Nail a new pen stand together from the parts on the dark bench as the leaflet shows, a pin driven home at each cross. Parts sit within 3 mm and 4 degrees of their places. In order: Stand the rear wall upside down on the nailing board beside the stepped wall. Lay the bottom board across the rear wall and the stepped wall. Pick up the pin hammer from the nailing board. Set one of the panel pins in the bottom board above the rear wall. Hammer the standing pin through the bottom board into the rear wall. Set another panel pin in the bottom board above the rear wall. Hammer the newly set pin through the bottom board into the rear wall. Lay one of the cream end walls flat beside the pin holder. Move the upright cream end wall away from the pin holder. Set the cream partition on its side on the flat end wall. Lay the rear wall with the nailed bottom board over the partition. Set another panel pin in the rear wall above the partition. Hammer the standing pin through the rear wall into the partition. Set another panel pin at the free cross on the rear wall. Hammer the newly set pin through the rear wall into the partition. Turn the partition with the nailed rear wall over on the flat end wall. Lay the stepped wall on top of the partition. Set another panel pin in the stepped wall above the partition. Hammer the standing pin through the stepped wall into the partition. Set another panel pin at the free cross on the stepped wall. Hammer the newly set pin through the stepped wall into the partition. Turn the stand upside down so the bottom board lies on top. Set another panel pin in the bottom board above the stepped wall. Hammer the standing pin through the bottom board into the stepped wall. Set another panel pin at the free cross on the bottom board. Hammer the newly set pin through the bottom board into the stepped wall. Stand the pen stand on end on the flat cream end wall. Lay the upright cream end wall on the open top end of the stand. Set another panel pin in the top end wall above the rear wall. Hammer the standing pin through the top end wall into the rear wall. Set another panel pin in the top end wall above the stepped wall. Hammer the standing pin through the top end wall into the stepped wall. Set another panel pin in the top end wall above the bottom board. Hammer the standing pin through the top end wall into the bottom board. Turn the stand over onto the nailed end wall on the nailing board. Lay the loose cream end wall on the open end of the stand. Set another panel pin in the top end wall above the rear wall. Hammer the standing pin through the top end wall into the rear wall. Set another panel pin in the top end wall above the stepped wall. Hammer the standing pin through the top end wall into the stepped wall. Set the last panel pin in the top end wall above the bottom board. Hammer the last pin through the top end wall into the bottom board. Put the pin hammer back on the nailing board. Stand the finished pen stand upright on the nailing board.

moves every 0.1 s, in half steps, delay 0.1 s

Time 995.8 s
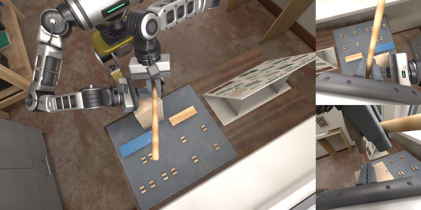C570 R490638313587541529531500405001e376643307 L491623302508590457400508498012e533593377

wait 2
R500506500
R500504500500500502512
hold
R500504500
hold
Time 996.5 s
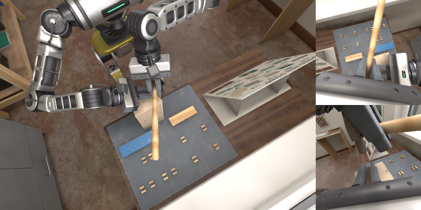C570 R490638313587541529531500405013e376643307 L491623302508590457400508498012e533593377

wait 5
R498500500
R496498499500500502540
R485496495500498502540
R469494488498496502540
R457494478497486505540
